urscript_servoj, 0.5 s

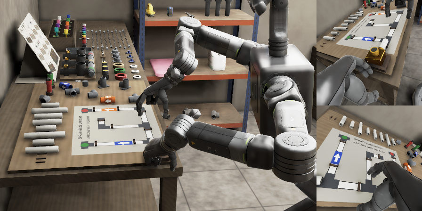R joints 112 22 -100 117 62 -80 110, 458 7 935, 2 17 -99, 99 -12 0, 78, tips 15 0 125, 24 93 126, 6 93 126, -9 40 66, -22 39 60. L joints 64 86 -62 118 107 -50 -2, 397 287 887, -18 -29 -94, -85 53 0, 42, tips 15 -18 124, 23 -75 125, 6 -75 125, -10 -40 66, -21 -39 60. Torso joints 221. Base. Camera 347 1459 1571, 6 -92 -38, -100 -7 2
servoj([1.9496, 0.3848, -1.7486, 2.0464, 1.0820, -1.4022, 1.9199]) # right
rq_move(49) # right
set_thumb([0.015, 0.000, 0.125]) # right
set_index([0.024, 0.093, 0.126]) # right
set_middle([0.006, 0.093, 0.126]) # right
set_ring([-0.009, 0.040, 0.066]) # right
set_little([-0.022, 0.039, 0.060]) # right
servoj([1.1192, 1.5024, -1.0868, 2.0580, 1.8639, -0.8773, -0.0286]) # left
rq_move(143) # left
set_thumb([0.015, -0.018, 0.124]) # left
set_index([0.023, -0.075, 0.125]) # left
set_middle([0.006, -0.075, 0.125]) # left
set_ring([-0.010, -0.040, 0.066]) # left
set_little([-0.021, -0.039, 0.060]) # left
set_torso([0.221])
set_base([0.000, 0.000, 0.0000])

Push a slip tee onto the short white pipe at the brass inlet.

servoj([1.9877, 0.4996, -1.8111, 1.9917, 1.1555, -1.5743, 2.0670]) # right
rq_move(50) # right
set_thumb([0.015, 0.001, 0.124]) # right
set_middle([0.006, 0.093, 0.125]) # right
set_little([-0.021, 0.039, 0.060]) # right
servoj([1.1192, 1.5027, -1.0869, 2.0566, 1.8651, -0.8773, -0.0303]) # left
rq_move(142) # left
set_index([0.024, -0.076, 0.125]) # left
set_base([0.000, 0.000, -0.0002])
